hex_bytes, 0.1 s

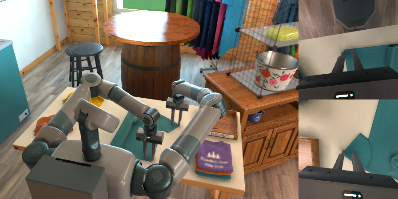R 185 1029 1303, 0 100 0, -97 0 25, 28. L 24 1028 1021, 0 100 0, -97 0 24, 28. Base. Camera 1045, 1 55 83, 100 -2 0

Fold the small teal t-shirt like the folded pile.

80A80181B800800800C787FF7FF80D800800800C7F800800800
